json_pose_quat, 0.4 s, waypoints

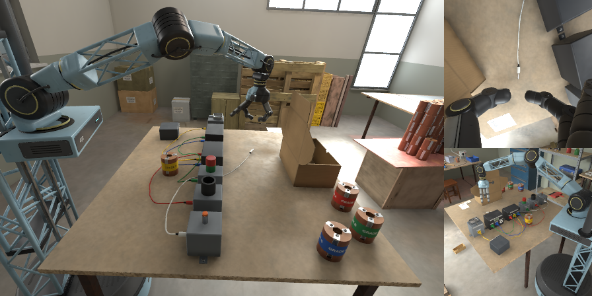R 923 146 982, 0 1 -100, -73 69 1, 24, tips 0 -25 158, 30 125 157, 0 23 160, -30 125 157. Base. Camera 489 -835 1360, 23 86 -46, 97 -24 4
{"arm": {"position": [0.923, 0.146, 0.982], "rotation": [0.002, -0.396, 0.918, 0.005], "gripper": 0.024, "thumb": [0.000, -0.025, 0.158], "index": [0.030, 0.125, 0.157], "middle": [0.000, 0.023, 0.160], "ring": [-0.030, 0.125, 0.157]}, "base": [0.000, 0.000, 0.000]}

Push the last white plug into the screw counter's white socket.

{"arm": {"position": [0.923, 0.145, 0.842], "rotation": [0.000, -0.450, 0.893, -0.004]}}
